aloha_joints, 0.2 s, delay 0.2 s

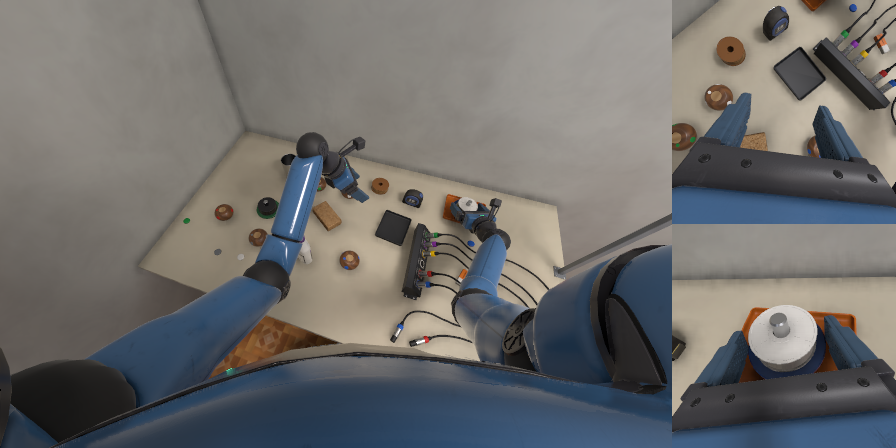R joints 44 20 55 65 -36 102, 603 -562 34, 88 -12 -45, -14 -99 0, 92. L joints -24 33 84 28 -95 133, 585 -130 230, 10 -57 -82, -98 -18 0, 75. Torso joints 670. Base. Camera 100 -8 831, 52 -6 -85, -11 -99 0
[-0.425, 0.578, 1.470, 0.497, -1.654, 2.314, 0.80, 0.774, 0.346, 0.960, 1.128, -0.624, 1.781, 0.97, 0.670, 0.000, 0.000, 0.000]

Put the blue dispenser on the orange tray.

[-0.426, 0.579, 1.468, 0.497, -1.653, 2.314, 0.80, 0.776, 0.371, 0.876, 1.204, -0.602, 1.688, 1.00, 0.670, 0.000, 0.000, 0.000]
